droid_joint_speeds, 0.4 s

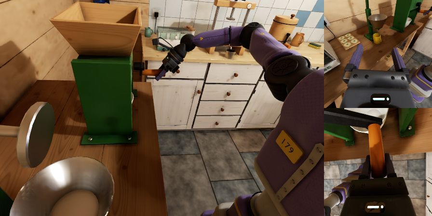R joints 47 104 -64 85 -49 39 -33, 327 -474 163, 63 12 -77, 0 -99 -15, 31. L joints -30 33 72 116 132 -81 113, 218 315 263, 73 -68 -7, -68 -71 -17, 68. Torso joints 401. Camera 414 184 521, -14 -77 -62, -99 11 9

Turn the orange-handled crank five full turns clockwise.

[-0.82, 0.11, 0.30, 0.96, -1.14, -0.95, 1.42, 1.00, 0.00, 0.00, 0.00, -0.02, 0.00, -0.01, -0.01, 0.00, 0.002]
